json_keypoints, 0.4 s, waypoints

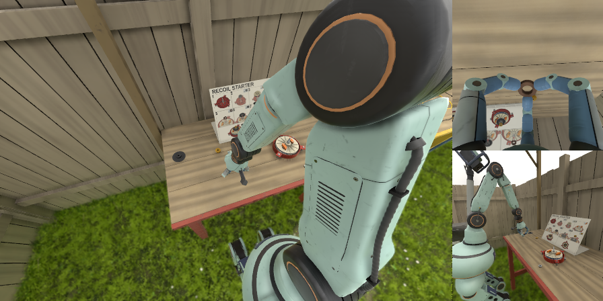R 365 50 882, 27 5 -96, 50 85 18, 25, tips 0 -21 132, 18 10 132, -18 10 132. Base. Camera 44 187 1492, 56 -19 -81, -32 -95 0
{"arm": {"points": [333.4, 44.3, 997.5, 354.2, 31.2, 877.9, 376.7, 69.4, 886.1], "thumb": [0.0, -21.3, 131.9], "index": [17.7, 9.7, 131.9], "middle": [-17.6, 9.9, 131.8]}, "base": [0.0, 0.0, 0.000]}

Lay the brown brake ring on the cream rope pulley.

{"arm": {"points": [360.7, -103.7, 1011.9, 391.7, -130.0, 898.0, 406.5, -103.7, 900.0], "thumb": [0.0, -20.1, 131.0], "index": [13.7, 7.9, 129.8], "middle": [-14.6, 8.1, 130.0]}}
